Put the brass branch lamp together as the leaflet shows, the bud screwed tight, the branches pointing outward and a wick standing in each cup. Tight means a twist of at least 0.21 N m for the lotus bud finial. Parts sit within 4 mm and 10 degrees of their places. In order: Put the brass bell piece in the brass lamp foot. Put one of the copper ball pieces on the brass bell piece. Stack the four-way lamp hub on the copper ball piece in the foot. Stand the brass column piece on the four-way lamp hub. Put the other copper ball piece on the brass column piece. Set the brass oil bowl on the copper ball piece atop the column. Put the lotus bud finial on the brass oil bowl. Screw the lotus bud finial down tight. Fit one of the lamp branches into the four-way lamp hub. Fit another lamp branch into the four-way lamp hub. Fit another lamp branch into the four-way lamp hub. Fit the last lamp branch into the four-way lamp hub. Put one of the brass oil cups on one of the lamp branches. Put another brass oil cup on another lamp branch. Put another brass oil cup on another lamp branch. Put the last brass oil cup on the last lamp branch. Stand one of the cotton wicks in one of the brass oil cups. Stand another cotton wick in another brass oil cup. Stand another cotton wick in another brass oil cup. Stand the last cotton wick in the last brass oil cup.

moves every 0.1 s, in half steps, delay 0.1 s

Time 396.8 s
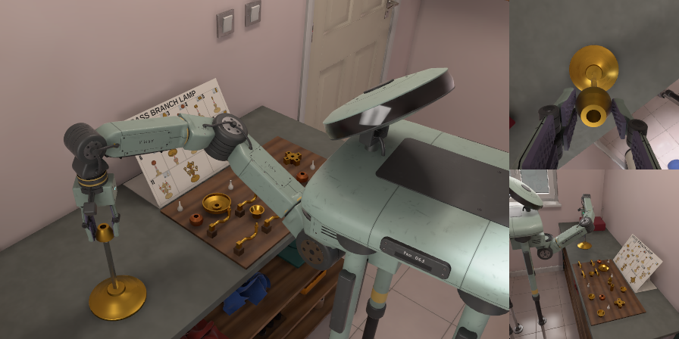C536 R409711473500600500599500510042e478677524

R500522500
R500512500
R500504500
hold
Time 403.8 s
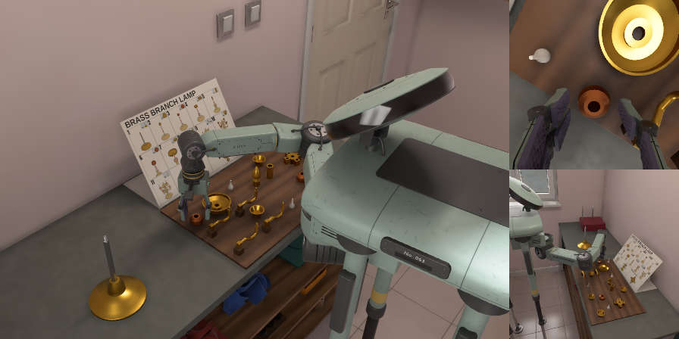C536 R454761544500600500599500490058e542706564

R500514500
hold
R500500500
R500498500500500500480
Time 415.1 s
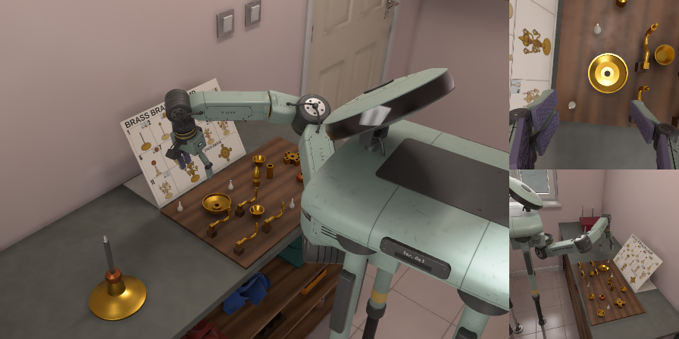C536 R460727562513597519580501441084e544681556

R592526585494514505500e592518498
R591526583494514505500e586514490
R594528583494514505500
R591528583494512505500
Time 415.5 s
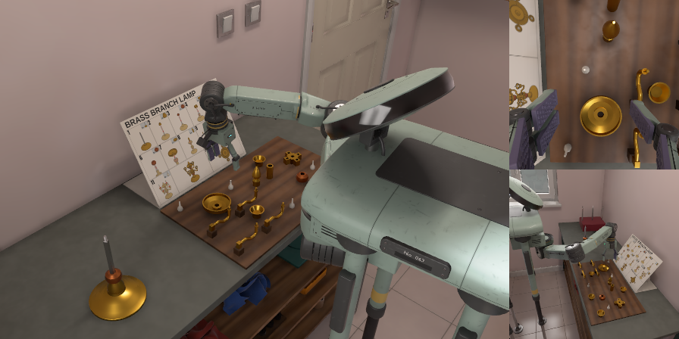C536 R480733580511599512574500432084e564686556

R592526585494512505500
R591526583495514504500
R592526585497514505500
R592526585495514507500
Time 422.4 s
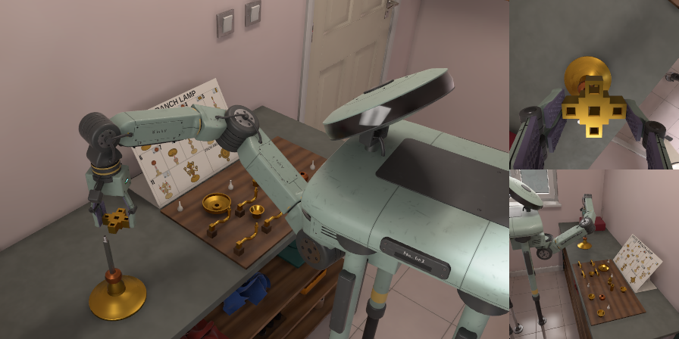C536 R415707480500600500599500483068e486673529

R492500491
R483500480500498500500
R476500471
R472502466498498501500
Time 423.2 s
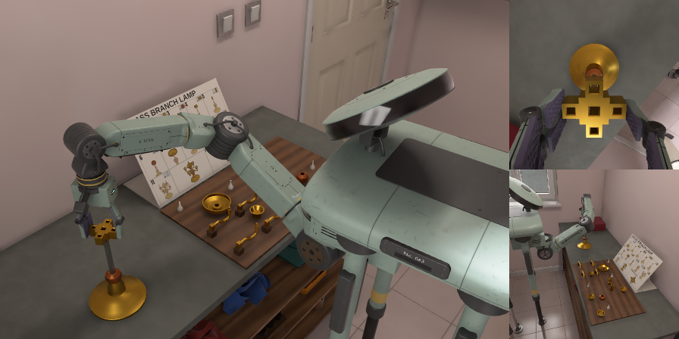C536 R408711472500600499599500485068e479675523

R501522502
R501520502
R500510500
hold
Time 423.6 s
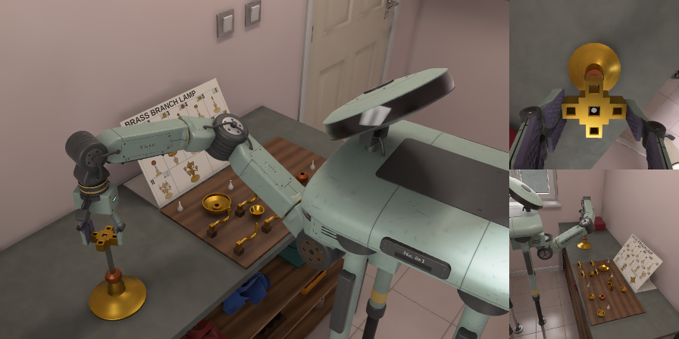C536 R408715472500600499599500485068e479677525

hold
R501512502
R500524500
R500526500507500499500
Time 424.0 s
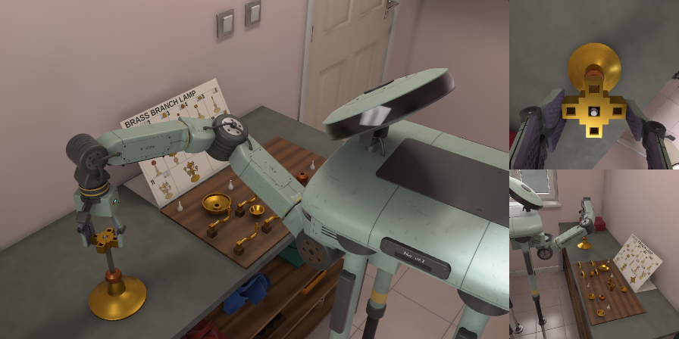C536 R408718472500600499599500485068e479678525

R500520500516500497500
R500520500526500497500
R499526498535500494500
R499530498539500493500
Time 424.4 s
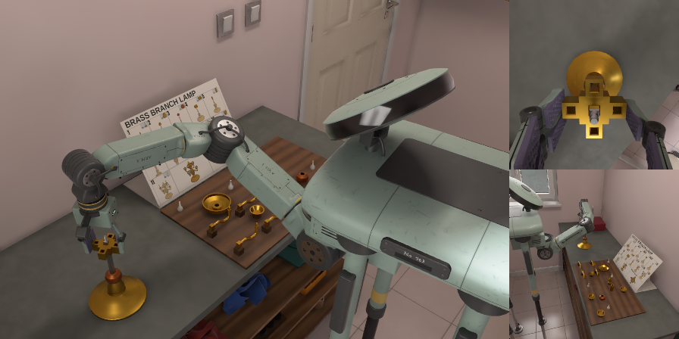C536 R408723472502599517599500485067e475676519

R499530498539500493500
R500528500537500495500
R500528500535500494500
R501528502525500495500
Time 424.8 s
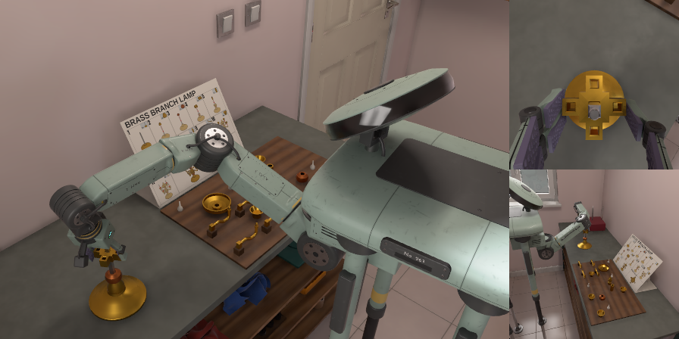C536 R408730471506590544599500485068e469676507

R501528502512500498500
R500540503
R500550503
R500546503
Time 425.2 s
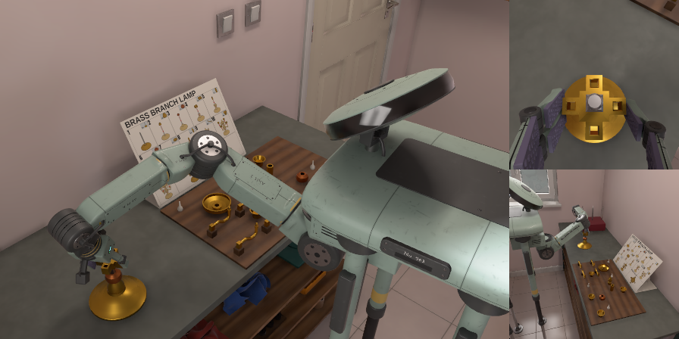C536 R408738471507587548599500485068e467679506

R501532504
R500516503
hold
hold
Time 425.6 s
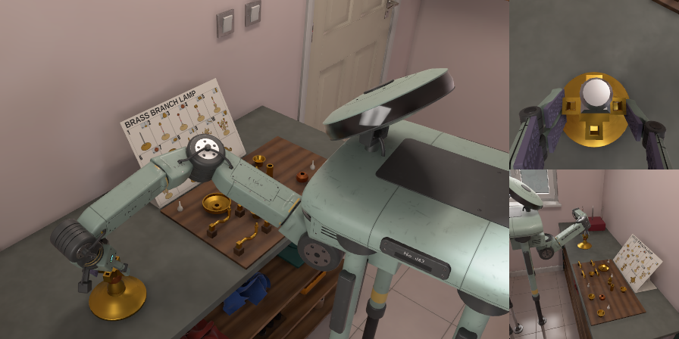C536 R408742471507587548599500485068e466681506

R500498500
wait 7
R500500500500500500516
hold
hold
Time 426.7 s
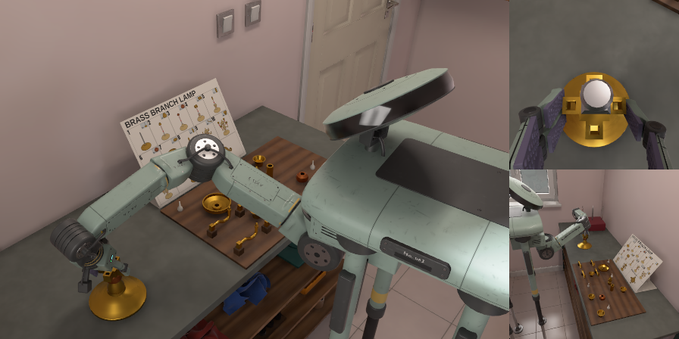C536 R408742471507587548599500485073e466681507

hold
hold
hold
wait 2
R498490488
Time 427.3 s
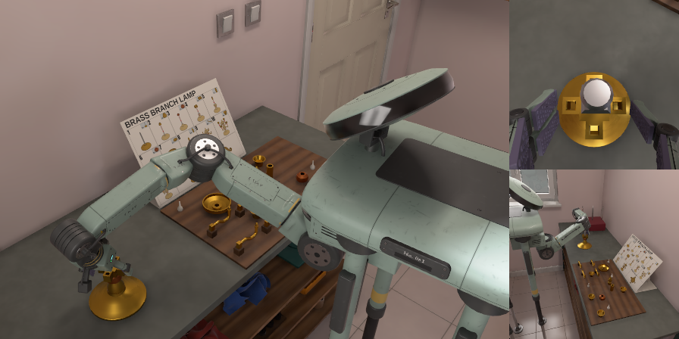C536 R408742471507587548599500485084e466681507

R498480476
R500466456
R506458442500500500460
R529456439498500501460
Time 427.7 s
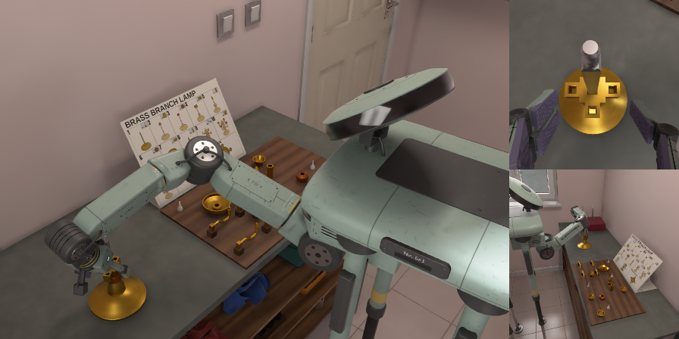C536 R408735462507588548599500485084e464679500

R556468448496500501460
R578482468493500501460
R593494492493500501500
R597500531492500499500
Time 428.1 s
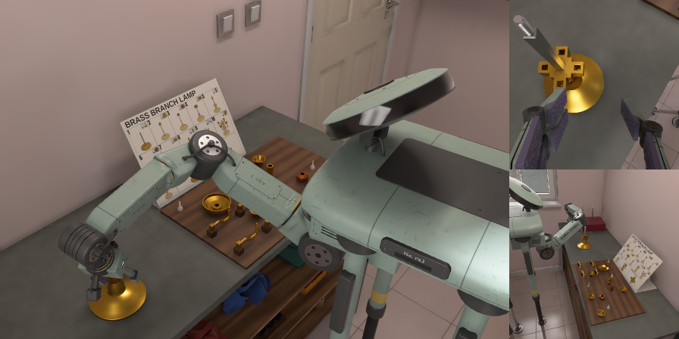C536 R424731455505589544599501486055e469673504

R594502565489500499500e556506607
R589502590489500499500e569522625
R576502603489500499500e585518619
R569502609489500499500e598516611
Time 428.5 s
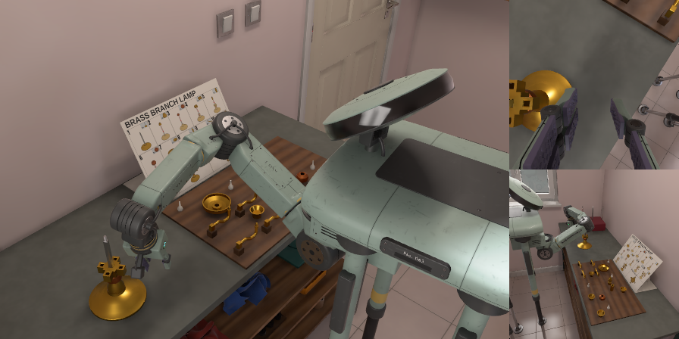C536 R442731473504593537599501487040e484675529

R564502613490500501500e608522603
R563502615492500499500e622516588
R563502615492500499500e631520578
R563502615492500499500
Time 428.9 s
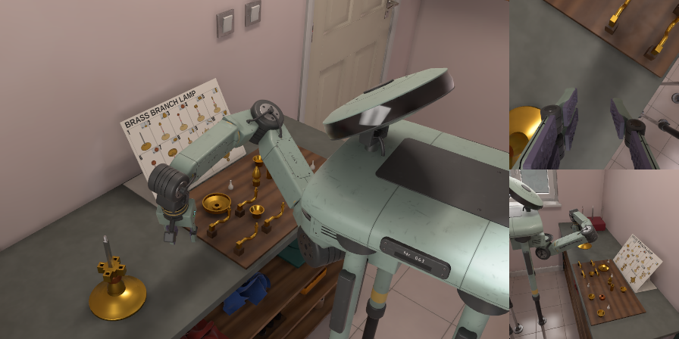C536 R456731497503595530599501487040e510679549

R561502616492500499500
R561502616492500499500e643524536
R561500616492500499500e651504514
R562500610492500499500e642506501
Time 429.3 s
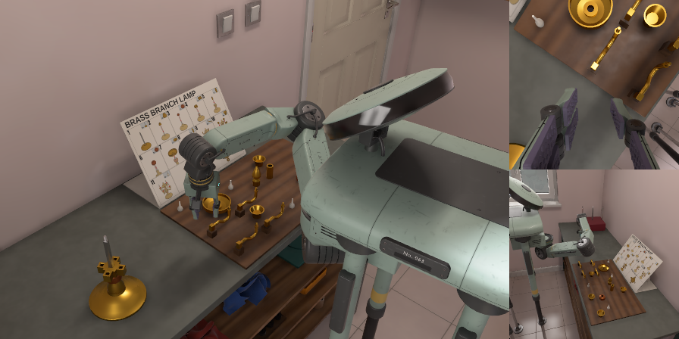C536 R468731522502597523599500488040e540685558

R561502613492500499500e634510492
R560502614493500501500e617520487
R560500612493500501500e604510478
R561500613491498502500e592514475
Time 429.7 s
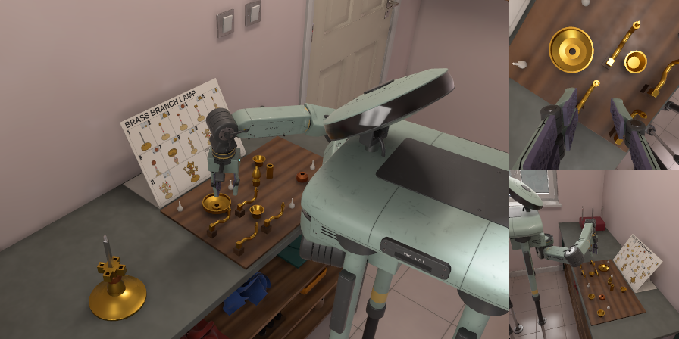C536 R481732547502599516599500488040e567688556

R560500612493498501500e573516478
R559502610493500501500e556498474
R559502610492500499500e544500478
R561502613493500501500e531516490
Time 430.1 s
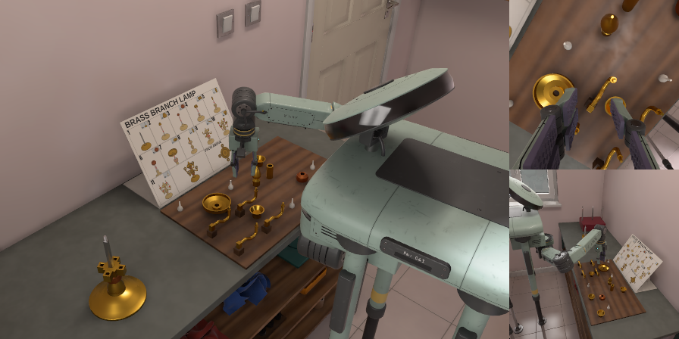C536 R494731571501600509599500489040e580690551

R558506613493500501500e520520496
R557516611493500501500e512498493
R555528603493498501500e503498497
R549544589494498500500e502522506
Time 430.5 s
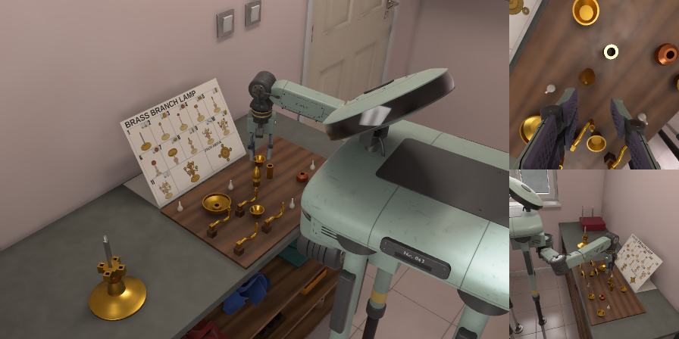C536 R507735595500600502599500490040e584692550

R534558568497500500500e498536513
R517556538e498528510
R504542515500500500500
R500522503
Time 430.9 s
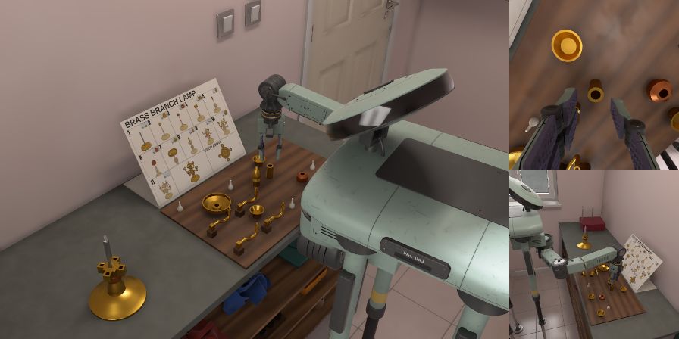C536 R512746605500600500599500490040e584699552

hold
hold
hold
R500514497
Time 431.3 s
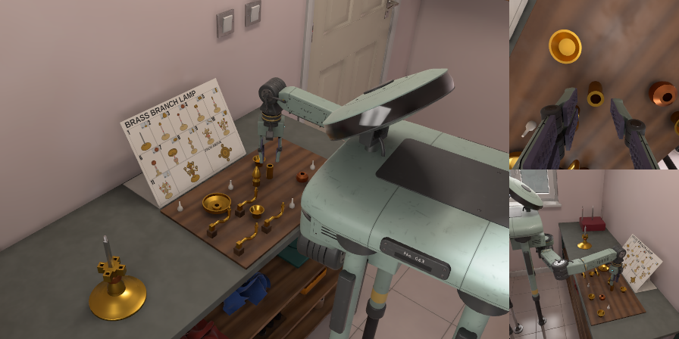C536 R512747605500600500599500490040e584699552

R502532496
R502552496
R502558499
R500550500
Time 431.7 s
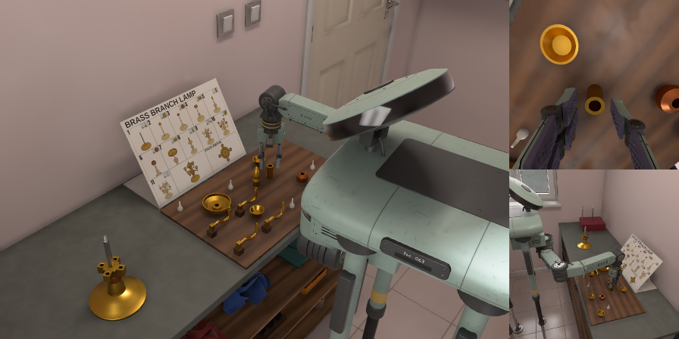C536 R512757604500600500599500490040e585704552

R500532500
R499518498
R500506500
hold
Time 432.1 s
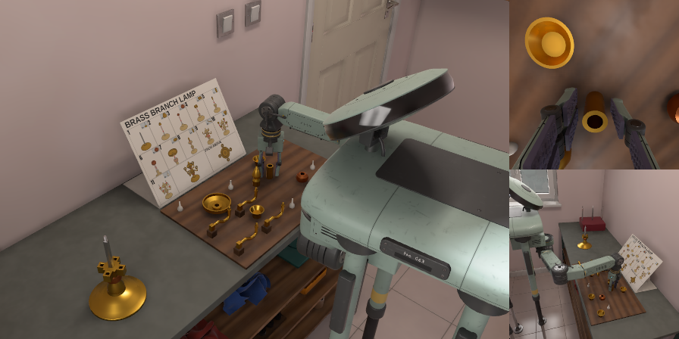C536 R512761604500600500599500490040e586706552

R500498500500500500478
hold
hold
hold
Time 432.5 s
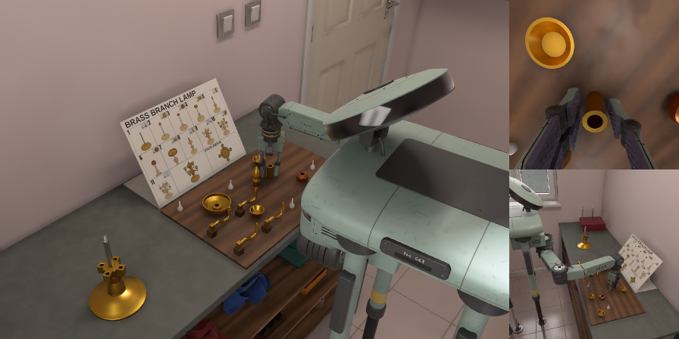C536 R512761604500600500599500490025e586706552

hold
hold
hold
hold
R500484500
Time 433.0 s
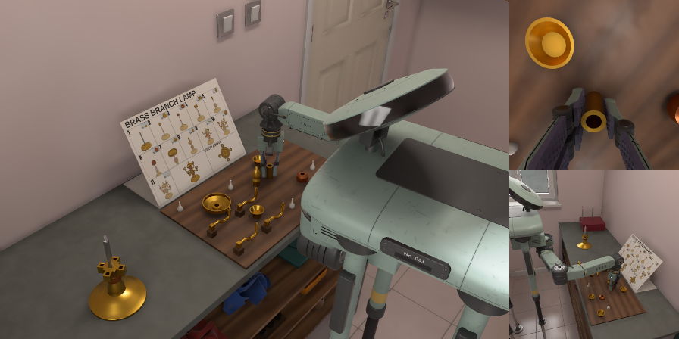C536 R512761604500600500599500490022e586706552

R500462500
R495432494
R488408486
R474394469
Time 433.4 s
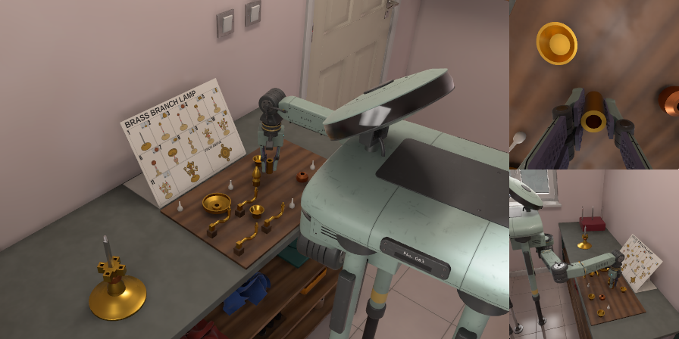C536 R511750603500600500599500490022e584699551

R460394453
R445410434
R433424420500502500500
R425438411
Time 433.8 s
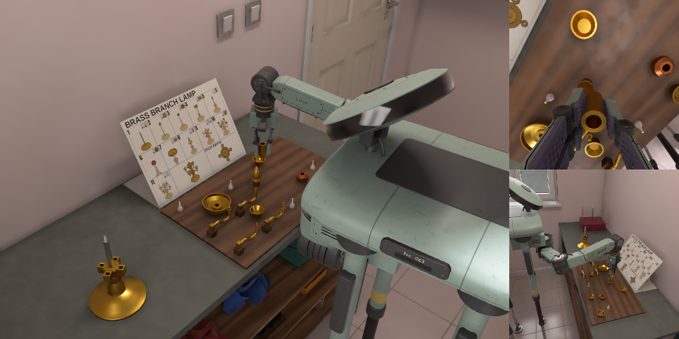C536 R501729591500600500599500490022e579688551

R424452410
R419460404
R420466405497502500500
R419470404e440460501
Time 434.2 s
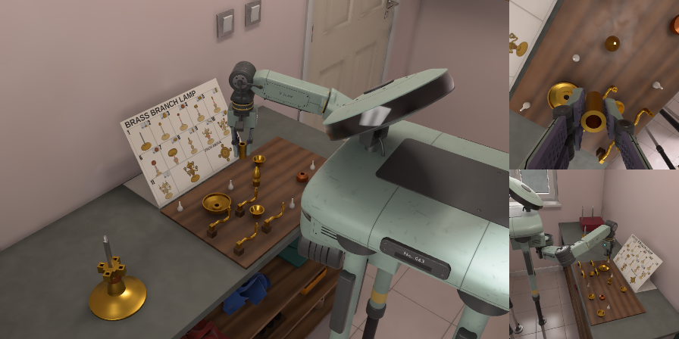C536 R485719571500600501599500489022e568680551

R416472401e431476508
R415476399e422492516
R418482402e418486509
R418482402498502501500e408494509
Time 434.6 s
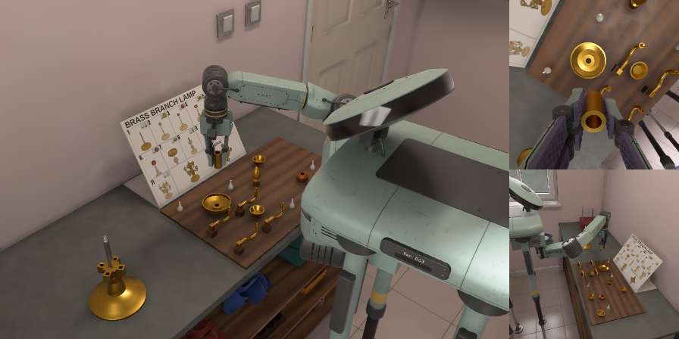C536 R467713549500600500599500488022e552675553

R416482401e402498504
R418482402e397496495
R416482401e389498489
R418482402501502502500e393492478
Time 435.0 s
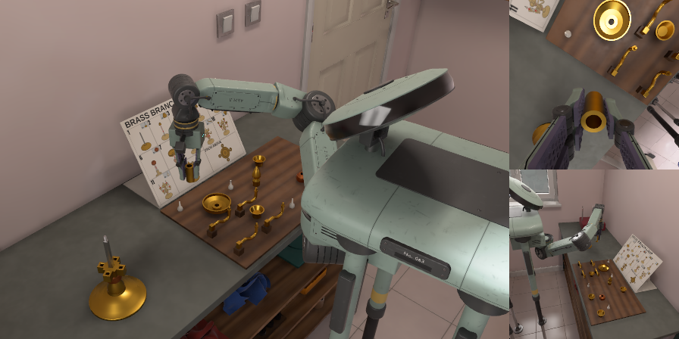C536 R449709527500600500599500487022e528674552

R416482401e389496471
R415482399e384502462
R416484401
R419486401498502501500
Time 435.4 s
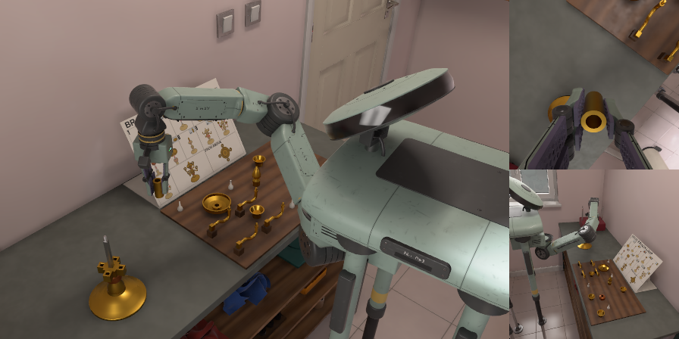C536 R431705505501600501599499486022e504673542

R418486399
R425494408
R437500419
R455504441
